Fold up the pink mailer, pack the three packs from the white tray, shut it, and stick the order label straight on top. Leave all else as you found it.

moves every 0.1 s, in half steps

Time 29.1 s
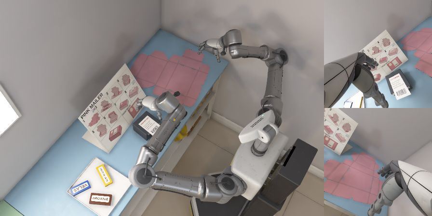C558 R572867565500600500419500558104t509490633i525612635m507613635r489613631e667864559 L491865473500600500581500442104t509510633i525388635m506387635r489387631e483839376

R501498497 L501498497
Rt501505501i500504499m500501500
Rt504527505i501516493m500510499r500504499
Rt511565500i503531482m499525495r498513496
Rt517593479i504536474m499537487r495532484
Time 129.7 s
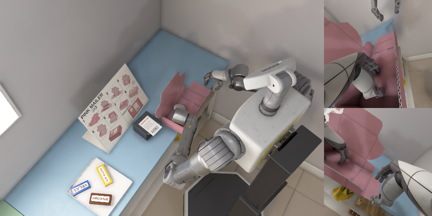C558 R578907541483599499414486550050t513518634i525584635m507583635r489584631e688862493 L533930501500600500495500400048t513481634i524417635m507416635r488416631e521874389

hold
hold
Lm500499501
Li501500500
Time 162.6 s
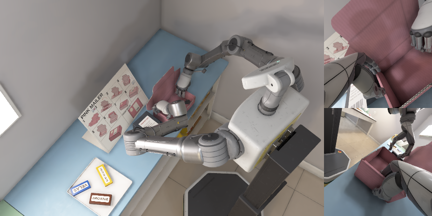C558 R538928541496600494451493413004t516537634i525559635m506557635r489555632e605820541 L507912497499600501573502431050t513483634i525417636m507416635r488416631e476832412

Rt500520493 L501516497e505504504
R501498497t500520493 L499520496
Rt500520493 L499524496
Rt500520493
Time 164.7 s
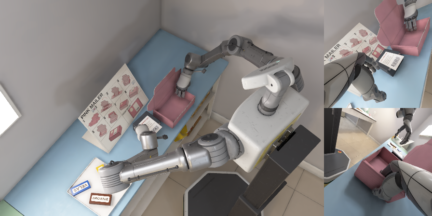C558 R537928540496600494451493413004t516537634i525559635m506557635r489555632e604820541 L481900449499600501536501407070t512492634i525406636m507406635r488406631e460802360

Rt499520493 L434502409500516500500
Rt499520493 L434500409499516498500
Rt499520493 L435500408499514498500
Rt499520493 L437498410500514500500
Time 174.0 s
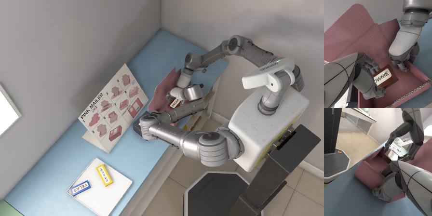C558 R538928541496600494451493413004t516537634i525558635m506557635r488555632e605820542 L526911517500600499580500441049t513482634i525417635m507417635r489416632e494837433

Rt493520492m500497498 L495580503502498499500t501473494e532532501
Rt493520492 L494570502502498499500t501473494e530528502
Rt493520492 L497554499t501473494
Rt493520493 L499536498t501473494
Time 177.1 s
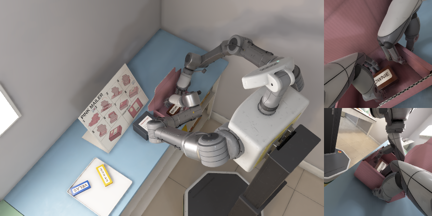C558 R538928541496600494451493413004t516537634i524558635m507557635r488555632e605820542 L525926518500600500581500442066t512490634i525408635m507406636r489408632e500844433

Rt493520493 L506426494m500502499e472466509
Rt493520493 L507414493e470464510
Rt493520493 L507410493m500501500e472466509
Rt493520493 L507432493e481474508
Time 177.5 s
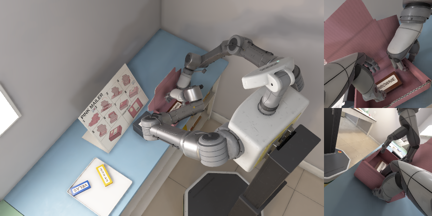C558 R538928541496600494451493413004t516537634i524558635m507557635r488555632e605820542 L527910517500600500581500442065t512490634i525408635m507408635r489408632e494837433

Rt493520493 L504466495
Rt493520493
Rt493520492i499490496
Rt493520492 Lt500499500i500501500
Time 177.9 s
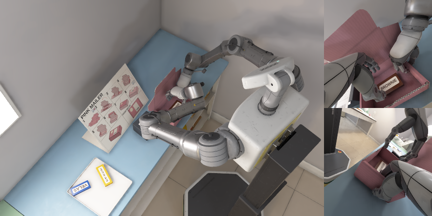C558 R538928541496600494451493413004t516537634i525558635m507557635r488555632e605820542 L527906516500600500581500442065t512490634i525408635m507408635r489408632e493836434

Rt493520492 L485494474500494500500t500498500i500502500r499502500
Rt493520493 L463490436500484500500t500492500i500505500m500502500
Rt493520493 L445488409500478500500t500498500i500502500e453504435
Rt493520493 L441488402500476500500t500495500i500503500m500502500r500501500e451500429
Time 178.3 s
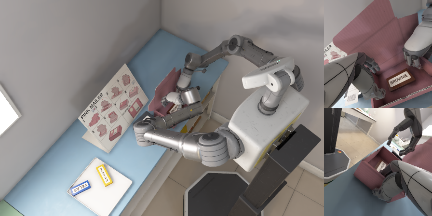C558 R538928541496600494451493413005t516537634i526558635m507557635r488555632e605820542 L519904504500600500587500451058t513485634i525412635m507410635r488410632e487837425

Rt493520493 L441490402500476500500t500502500i500499500e456500426
Rt493520493r501498499 L442488404498476501500m500501500e460500424
Rt493520493 L442488404498476501500e461496422
Rt493520493 L439490403498476501500e464494419
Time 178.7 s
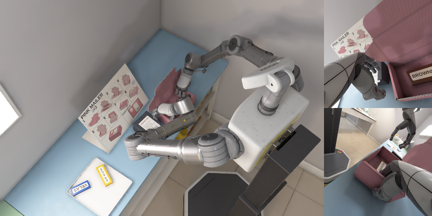C558 R538928541496600494451493413004t516537634i526558635m507557635r489555632e605820541 L507902484500600501594500467059t512487634i525411635m507411635r488410632e478836409

Rt493520493 L436490406498476501500e465488418
Rt493520493 L432492411498474501500e469484420
Rt493520493 L427494414498474501500e472480420
Rt493520493 L423496419498474501500e475478421
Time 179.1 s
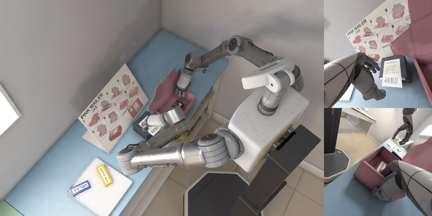C558 R538928541496600494451493413005t516537634i526558635m507557635r489555632e605820541 L493900466500600500599500484059t512487634i525411635m507411635r488410632e471833391

Rt493520493 L419498424499474498500e477474424
Rt493520493 L415498429500474500500e479470428
Rt493520493 L414498430498474501500e482466433
Rt493520493 L414498430498474501500e487466437
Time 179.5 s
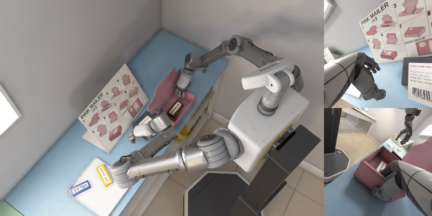C558 R537928541496600494451493413004t516537634i526558635m507557635r489555632e605820542 L475901451501600500600499503059t512487634i525411635m507411635r488410632e467827375

Rt493520493 L415500431498474501500e490466440
Rt493520493 L415500431501474502500e490464444
Rt493520493 L415498431501474502500
Rt493520493 L415498431498474501500
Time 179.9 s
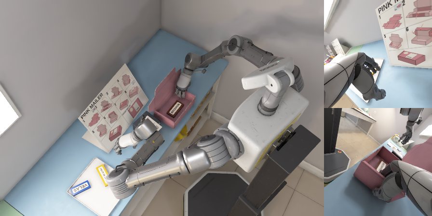C558 R537928540496600494451493413004t516537634i526558635m507557635r489555632e605820541 L456901437500600500598500522059t512487634i525411635m507411635r488410632e465820362

Rt493520493 L415498431498474501500
Rt493520493 L415500431500474500500e498468463
Rt493520493i497490496 L417508432501474502500e499474469
Rt493520493 L421518430499474503500e502486477
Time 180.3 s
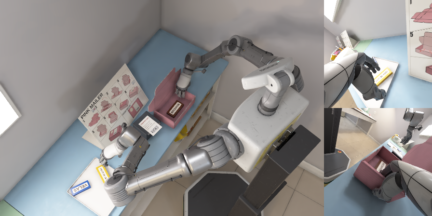C558 R537928540496600494451493413005t516537634i525558635m507557635r489556632e604820541 L438902422501600500592499540059t512487634i525411635m507411635r488410632e465813353

Rt493520493 L428534430498476501500e505500482
Rt493520493 L436548432500478500500e507510488
Rt493520493 L456540447501484502500
Rt493520493 L481518474
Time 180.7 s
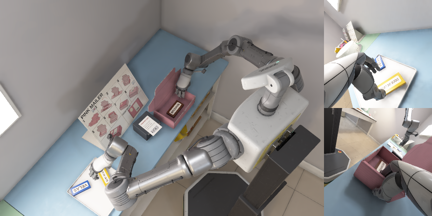C558 R537928540497600494451493413004t516537634i524558635m507557635r489556632e605820542 L426911410501600501585499552060t512487634i525411635m507411635r488410632e466814349

Rt493520492
Rt493520492
Rt493520493 L504496502498500501500
Rt493519493i498489495 L503498501
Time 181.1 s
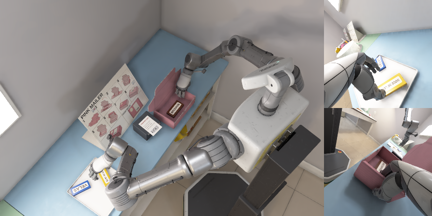C558 R537928540496600494451493413004t516537634i524558635m507557635r489556632e604820541 L426911410500600500585500552060t512487634i525411635m507411635r488410632e467814349

Rt493519493 L502504499
Rt493519493 L501530502
Rt493520493 L502554506
Rt493520493 L503562508
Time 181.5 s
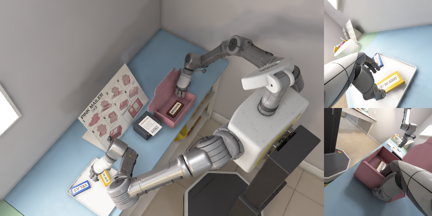C558 R537928540496600494451493413004t516537634i524558635m507557635r489556632e604820541 L426919411501600500585500552060t512487634i525411635m507411635r488410632e467819351

Rt493519493 L501556504
Rt493520493 L501542502e507528522
Rt493520493 L503528501
Rt493520493 L503520501
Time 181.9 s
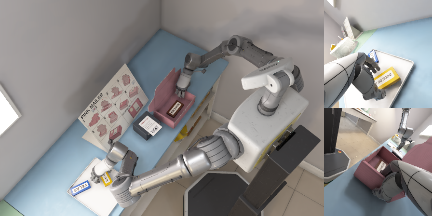C558 R537928540496600494451493413004t516537634i524558635m507557635r489556632e605820542 L426927412500600500585500552060t512487634i525411635m507411635r488410632e469825355

Rt493520493i499490496 L503518498
Rt493520493 L504510499
Rt493520493 L503502501
Rt493520493
Rt493520493
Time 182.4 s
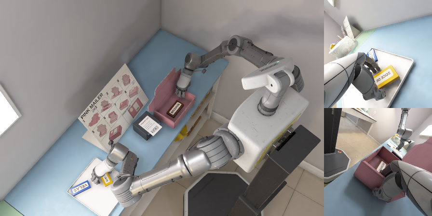C558 R537928540496600494451493413004t516537634i525558635m507557635r489556632e604820541 L426930411500600500585500552059t512487634i525411635m506411635r488410632e470827356

Rt493520493 Lt500498500i500502500m500502500r500502500
Rt493520493 Lt501495500i500505500m500505500r500505500
Rt493520493 Lr500505500
Rt493520493 Lt501496500i500505500m500505500r500505500
Rt493520493 Lt501496500i500505500m500505500r500505500
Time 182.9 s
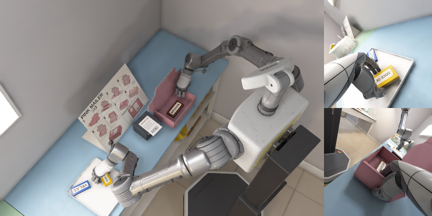C558 R537928540496600494451493413004t516537634i525558635m507557635r489556632e605820541 L426930411500600500585500552049t513482634i525417635m506416635r488416632e470827356

Rt493520493 Lm500505500r500505500
Rt493520493 Lt501497500i500504500m500505500r500506500
Rt493520493 Lt501497500i500504500m500505500r500506500
Rt493520493 Lt500501500i500504500m500505500r500502500
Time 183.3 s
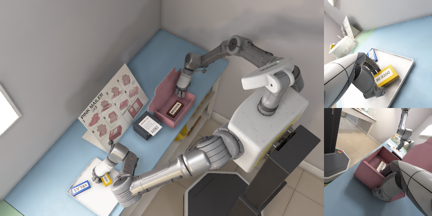C558 R537928540496600494451493413004t516537634i525558635m507557635r489556632e605820541 L426930411500600500585500552042t513480634i525422635m506422635r488422632e470827356

Rt493520493 Lt500499500i500499500m501500500
Rt493520493 Lt501488498i499504499m500501499r500502499
Rt493520493m500496498 Lt502478496i499508498m500503499r500504499
Rt493519493 Lt502473494i499513497m499507498
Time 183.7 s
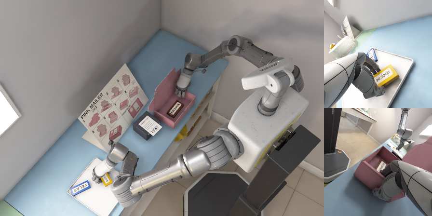C558 R537928540496600494451493413004t516537634i525558635m507557635r489556632e604820541 L426930411500600500585500552040t514478634i525422635m507422635r488422632e470827356

Rt493519493 Lt502475494
Rt493520493 Lt502475494i499515497m500509498r500505499
Rt493520493 Lt502475494m500508498
Rt493520493 Lt502475494
Rt493519493 Lt502474494
Rt493520493 Lt502474494i499514497
Rt493520493 L506498501t502474494
Rt493520493 Lt502474494
Rt493520493 Lt502474494
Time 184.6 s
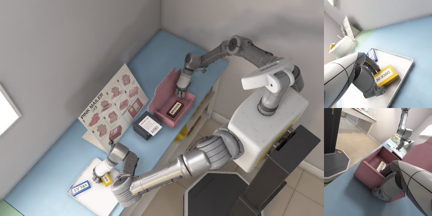C558 R537928540496600494451493413004t516537634i525558635m507557635r489556632e604820541 L426930412500600500585500552039t514478634i525423635m506422635r488423632e470827356

Rt493520493 Lt502474494
Rt493520493 Lt502474494
Rt493520493 Lt501474494
Rt493520493 L503484501t501475494
Rt493520493 L503462501t501474494
Rt493520493 L502432499500504500500t501474494
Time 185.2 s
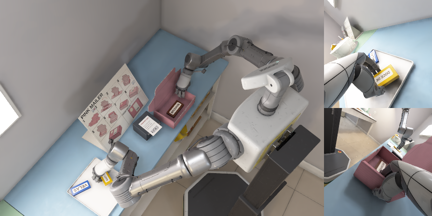C558 R537928540497600494451493413004t516537634i525558635m507557635r489556632e604820541 L426925412500600500585500552039t514478634i525423635m506422635r488423632e469825355

Rt493520493 L503408501500512500500t501474494e481438474
Rt493520493 L515400509500518500500t501474493e481432474
Rt493520493 L535406525500522500500t501474493e485442481
Rt493520492 L557430544500524500500t501474493
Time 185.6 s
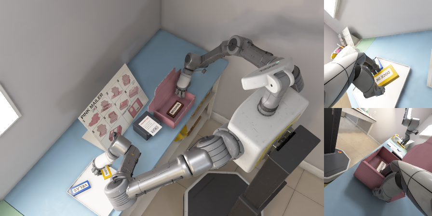C558 R537928540496600494451493413004t516537634i525558635m507557635r489556632e605820541 L431906415499600500592500540039t514478634i525423635m506422635r488423632e466812349

Rt493520493 L575458561499524498500t501474493
Rt493519493 L587480567499524498500t501474494
Rt493519493 L591490570500524500500t501474494e497528540
Rt493519493 L590494568500522500500t501474493e497530547
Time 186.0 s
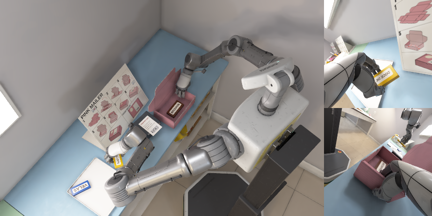C558 R537928540497600494451493413004t516537634i525558635m507557635r489556632e604820541 L448902429499600500597501524039t514478634i525423635m506422635r488423632e466815353

Rt493520493 L591494570501522497500t501474493e501536552
Rt493520493 L592494569501522497500t501474493e503538556
Rt493519493 L591496567500522500500t501474493e503538560
Rt493519493 L590494568500524500500t501474493e507538565
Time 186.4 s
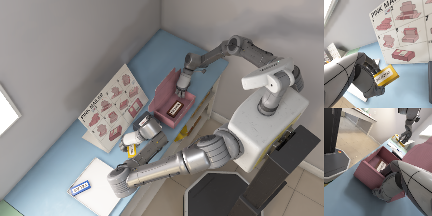C558 R537928540496600494451493413004t516537634i525558635m507557635r489556632e604820541 L466902443500600500600500508039t514478634i525423635m506422635r488423632e466822364

Rt493519493 L590494568500524500500t501474493e510538567
Rt493519493 L590494568500522500500t501474493e513536571
Rt494520493 L590496568502522499500t501474493e516536576
Rt494520493 L588496569501522497500t501474493e517532577
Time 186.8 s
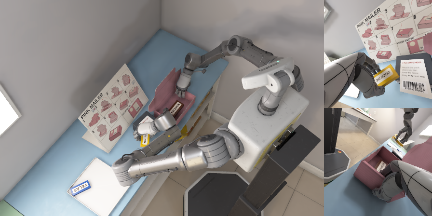C558 R538928540496600494451493413004t516537634i525558635m507557635r489556632e604820541 L485901458500600500600500492039t514478634i525423635m506422635r488423632e468830378

Rt494519493 L585496571500522500500t501474493e520530582
Rt494519493 L582498575500522500500t501474493e525526586
Rt494519493 L576500580500524500500t501474493e527520585
Rt494519493 L572504585501524497500t500474493e530516586
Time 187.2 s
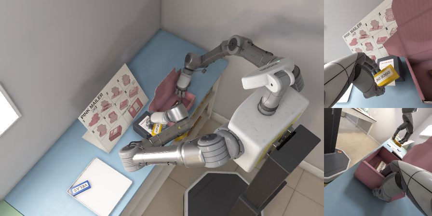C558 R538928541496600494451493413004t516537634i525558635m507557635r489556632e604820541 L501901474499600499597500475039t514478634i525423635m506422635r488423632e474836395

Rt494519493 L567506588502524499500t500474493e532512586
Rt494519493 L562506588502524499500t500474493e534506585
Rt494519493 L559508590502524499500t500474493e537502583
Rt494519493 L557510592502524499500t500474493e539500582
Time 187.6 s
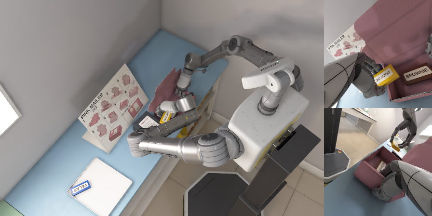C558 R538928541496600494451493413004t516537634i525558635m507557635r489556632e605820541 L514903493500600499591500459039t514478634i525423635m506422635r488423632e481837413

Rt494519493 L558508593502524499500t500474493e542498580
Rt494519493 L557508592502524499500t500474493e545496576
Rt494519493 L557508592502524499500t500474493e548492574
Rt494519493 L542506568503518501500t500474493e538494554
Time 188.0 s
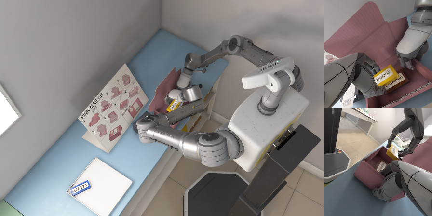C558 R538928541496600494451493413004t516537634i525558635m507557635r489556632e605820542 L526906513500600499583499444039t514478634i525423635m506422635r488423632e490837430

Rt494519493 L520500530t500474493
Rt494519493 Lt500474493
Rt494519493 L497496495502500499500t500474493
Rt494520493 Lt500474493
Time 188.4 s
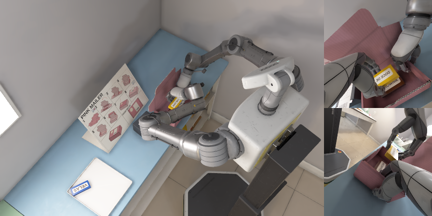C558 R538928541496600494451493413004t516537634i525558635m507557635r489556632e605820542 L527906515500600500582500442039t514478634i525423635m506422635r488423632e493836433

Rt494520493 Lt500474493
Rt494519493 L497518499t500474493
Rt494519493 L497546502t500474493
Rt494519493 L495566503502498499500t500474493
